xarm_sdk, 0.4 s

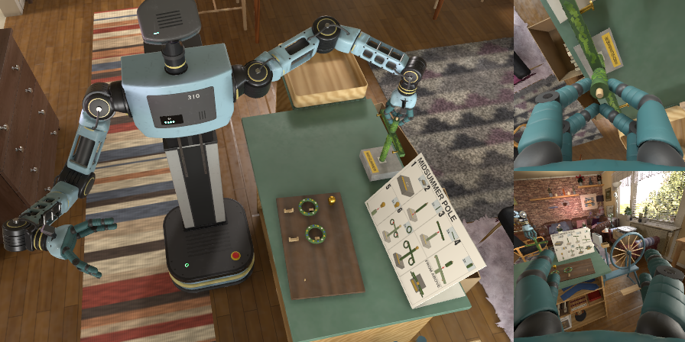R 514 -237 426, 33 94 -7, 93 -34 -11, 112, tips 19 -66 131, 19 66 131, -19 66 131, -19 -66 131. L 131 754 269, 0 0 -100, -45 -89 0, 16, tips 18 16 131, 19 -16 131, -19 -6 127, -19 7 127. Base. Camera 1091 53 1444, -58 11 -81, 21 98 -1
right.set_servo_cartesian([514.3, -236.7, 426.2, -124.6, -82.5, 14.8])
right.set_gripper_position(850)
right.move_thumb(18.6, -65.8, 131.2)
right.move_index(18.6, 65.7, 131.2)
right.move_middle(-18.6, 65.7, 131.2)
right.move_ring(-18.6, -65.7, 131.2)
left.set_servo_cartesian([130.9, 754.0, 269.1, 179.8, 0.1, -26.8])
left.set_gripper_position(122)
left.move_thumb(18.4, 16.3, 130.9)
left.move_index(18.6, -15.9, 131.1)
left.move_middle(-18.6, -5.8, 127.5)
left.move_ring(-18.6, 6.5, 127.4)
base.move(0.0, 0.0, 0.0)

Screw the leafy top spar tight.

right.set_servo_cartesian([514.4, -236.6, 426.2, -124.6, -82.5, 14.9])
left.set_servo_cartesian([130.1, 754.9, 269.2, 179.8, 0.1, -26.7])
left.set_gripper_position(109)
left.move_thumb(18.6, 17.2, 130.4)
left.move_index(18.6, -16.6, 131.2)
left.move_middle(-18.6, -6.3, 127.5)
left.move_ring(-18.6, 6.9, 127.3)
base.move(0.0, 0.1, 0.0)
